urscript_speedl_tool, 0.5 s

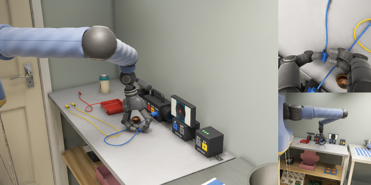R -24 822 1567, 17 98 -11, -85 20 48, 13, tips 0 -19 158, 15 17 160, -15 17 160. Camera 835, -1 37 93, 100 3 0

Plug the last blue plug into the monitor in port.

speedl(in_tool([0.001, -0.011, 0.012, -0.65, 0.00, 0.10]), a=5)
rq_move(233)
set_thumb([0.000, 0.000, 0.002])
set_index([0.000, 0.000, 0.000])
set_middle([0.000, 0.000, 0.000])
